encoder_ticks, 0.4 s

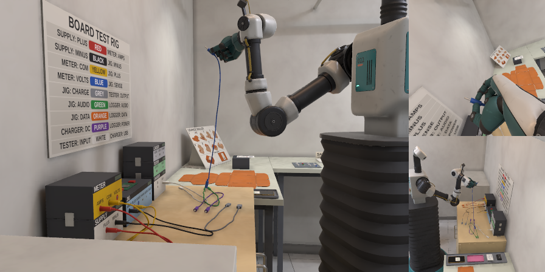R joints 51 -1 124 -57 -105 79, 439 -369 1393, 87 -27 -41, -29 -96 0, 1, tips 17 35 106, 19 55 108, 6 45 63, -10 42 57, -22 41 51. Torso joints 449. Base. Camera 666 864 1198, -16 -98 -8, -99 17 -1
2629,2032,3457,1404,851,2947,1,17,35,106,19,55,108,6,45,63,-10,42,57,-22,41,51,449,0,0,2048

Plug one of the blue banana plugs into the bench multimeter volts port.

2628,2031,3456,1403,852,2948,0,18,39,105,20,51,106,6,45,63,-10,43,57,-21,42,51,449,0,0,2048
